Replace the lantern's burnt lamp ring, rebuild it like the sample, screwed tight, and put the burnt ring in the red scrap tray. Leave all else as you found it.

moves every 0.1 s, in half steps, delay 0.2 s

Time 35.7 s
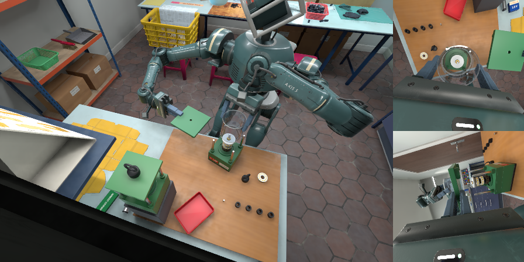C554 R487644374581501441500600501009e454640481 L536628350477594475426500568084e613602332

L500528394
L502532394498500499500
L501536396e513520495
L502542399e511520496
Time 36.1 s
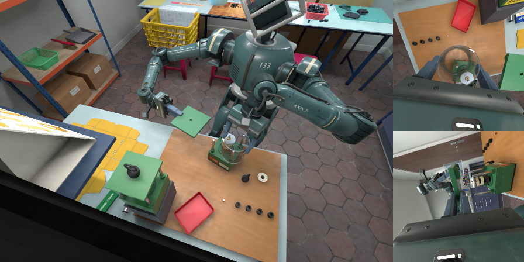C554 R487644374581501441500600501009e454640481 L535634328477594476426500568084e618609330

L501548401e504524495
L501554405e500528496
L501560410e491526496
L500568416
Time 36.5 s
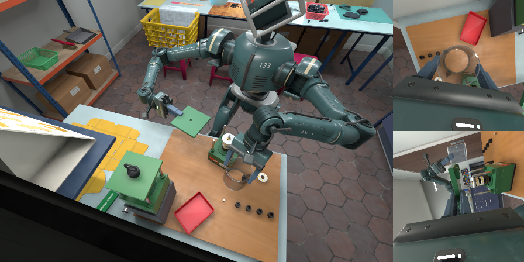C554 R487644374581501441500600501009e454639481 L535643306477594475426500568084e619614329

L499576424
L500584436
L500592449498502499500
L499594464
